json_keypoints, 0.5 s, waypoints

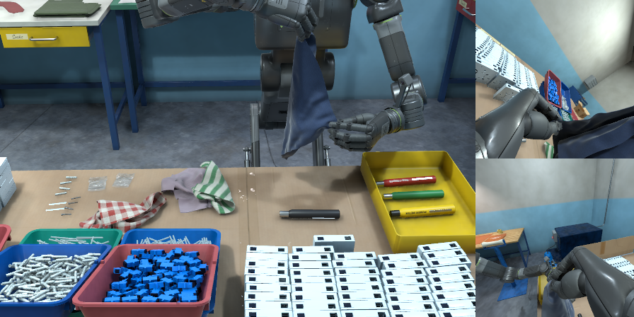R 456 -53 462, -55 46 -70, 49 85 17, 0, tips 13 41 124, 21 48 125, 4 50 126, -13 47 121, -28 49 110. L 514 21 232, -12 -99 0, -99 12 0, 0, tips 14 -40 125, 21 -50 126, 4 -50 125, -13 -47 121, -28 -49 110. Base. Camera 1562 -225 808, -85 1 -53, 2 100 -1
{"right": {"points": [522.6, -108.6, 545.1, 451.3, -62.0, 460.0, 461.2, -45.0, 463.4], "thumb": [12.7, 40.6, 124.4], "index": [20.7, 47.7, 124.8], "middle": [4.2, 49.9, 126.3], "ring": [-12.7, 47.1, 121.5], "little": [-28.0, 48.6, 109.6]}, "left": {"points": [528.3, 139.7, 232.8, 504.4, 21.7, 232.4, 524.3, 19.4, 232.5], "thumb": [14.0, -40.3, 125.0], "index": [20.7, -50.1, 125.5], "middle": [4.5, -50.0, 125.1], "ring": [-12.9, -47.2, 121.4], "little": [-27.9, -49.2, 109.5]}, "base": [0.0, 0.0, 0.000]}

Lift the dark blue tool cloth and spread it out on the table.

{"right": {"points": [531.7, -170.5, 533.7, 500.3, -121.4, 428.4, 517.0, -110.5, 430.4], "thumb": [17.0, 58.9, 117.5], "index": [20.0, 37.8, 120.1], "middle": [4.5, 43.0, 123.0], "ring": [-12.6, 47.2, 121.5], "little": [-27.9, 48.6, 109.5]}, "left": {"points": [550.7, 169.2, 342.7, 529.7, 70.8, 276.5, 549.9, 68.6, 276.5], "thumb": [17.3, -61.0, 116.7], "index": [19.6, -38.2, 121.0], "middle": [4.7, -46.4, 123.1], "ring": [-12.8, -47.7, 121.9], "little": [-27.9, -49.1, 109.5]}}
